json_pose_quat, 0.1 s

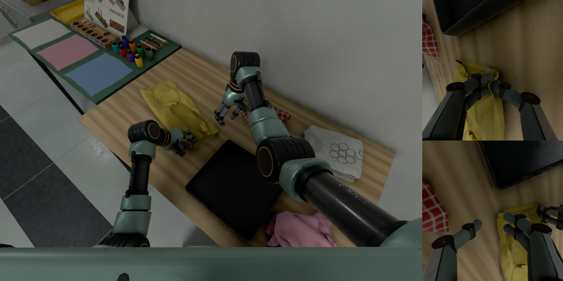R 611 -65 889, -9 15 -98, -52 83 18, 37, tips 0 -28 146, 12 26 147, -12 26 147. L 536 86 826, 35 -46 -82, -50 65 -57, 0, tips 0 5 141, 12 -8 145, -12 -7 145. Base. Head 0 57. Camera 123 0 1499, 54 0 -84, 0 -100 0
{"right": {"position": [0.611, -0.065, 0.889], "rotation": [0.022, 0.274, -0.958, -0.085], "gripper": 0.037, "thumb": [0.000, -0.028, 0.146], "index": [0.012, 0.026, 0.147], "middle": [-0.012, 0.026, 0.147]}, "left": {"position": [0.536, 0.086, 0.826], "rotation": [0.096, -0.305, 0.904, -0.285], "gripper": 0.000, "thumb": [0.000, 0.005, 0.141], "index": [0.012, -0.008, 0.145], "middle": [-0.012, -0.007, 0.145]}, "base": [0.000, 0.000, 0.000], "head": [-0.001, 1.002]}

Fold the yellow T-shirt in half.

{"right": {"position": [0.612, -0.065, 0.889], "index": [0.012, 0.027, 0.147]}, "left": {"position": [0.537, 0.084, 0.825], "rotation": [0.096, -0.302, 0.905, -0.285], "thumb": [0.000, -0.012, 0.131], "index": [0.012, 0.009, 0.137], "middle": [-0.012, 0.008, 0.137]}, "base": [0.000, 0.000, 0.005]}
